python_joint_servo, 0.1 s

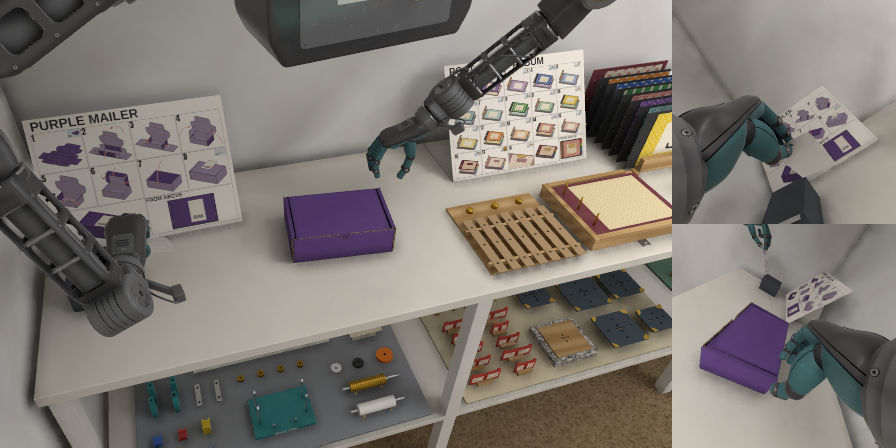R joints -20 69 -55 114 -67 7 85, 131 -200 127, -3 18 -98, 35 92 16, 41, tips 15 19 124, 21 75 126, 4 75 125, -12 76 122. L joints -30 71 -81 93 69 95 -27, 64 375 206, 69 -17 -70, -68 18 -71, 0, tips 15 -41 123, 24 -51 125, 6 -53 124, -10 -43 55. Torso joints 763. Base. Camera -752 426 908, 66 -36 -66, -46 -89 3
right.servo_j([-0.351, 1.202, -0.963, 1.984, -1.163, 0.124, 1.483])
right.gripper.move(0.041)
right.move_thumb(0.015, 0.019, 0.124)
right.move_index(0.021, 0.075, 0.126)
right.move_middle(0.004, 0.075, 0.125)
right.move_ring(-0.012, 0.076, 0.122)
left.servo_j([-0.516, 1.232, -1.410, 1.621, 1.210, 1.665, -0.467])
left.gripper.move(0.000)
left.move_thumb(0.015, -0.041, 0.123)
left.move_index(0.024, -0.051, 0.125)
left.move_middle(0.006, -0.053, 0.124)
left.move_ring(-0.010, -0.043, 0.055)
torso.move(0.763)
base.move(0.000, 0.000, 0.000)

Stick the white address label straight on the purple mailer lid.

right.servo_j([-0.351, 1.201, -0.962, 1.984, -1.163, 0.125, 1.482])
right.move_middle(0.004, 0.076, 0.125)
left.servo_j([-0.493, 1.182, -1.403, 1.711, 1.196, 1.587, -0.582])
left.move_thumb(0.015, -0.046, 0.122)
left.move_index(0.023, -0.047, 0.124)
left.move_middle(0.006, -0.050, 0.123)
left.move_ring(-0.010, -0.043, 0.056)
